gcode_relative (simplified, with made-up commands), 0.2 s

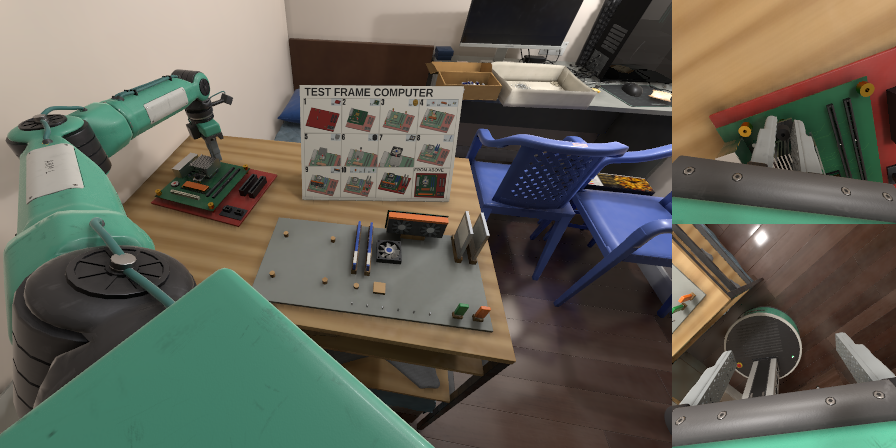R 442 -235 284, 0 0 -100, 0 -100 0, 110. L 463 827 59, 1 0 -100, -16 -99 0, 17. Base. Head 40 47. Camera 115 53 574, 52 44 -73, 64 -77 0

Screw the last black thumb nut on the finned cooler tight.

T2 G91 G1 X-0.3 Y2.7 Z-0.3 A0.0 B0.0 C21.2 S29.0
